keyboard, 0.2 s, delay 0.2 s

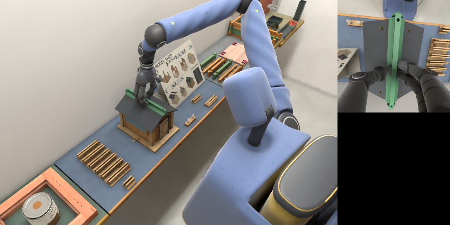R -94 846 948, -6 100 -6, -62 -8 -78, 16, tips 0 -19 177, 15 19 178, -15 19 178. Base. Camera 1066, 1 70 71, 100 -2 0

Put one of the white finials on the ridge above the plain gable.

> r2 z9
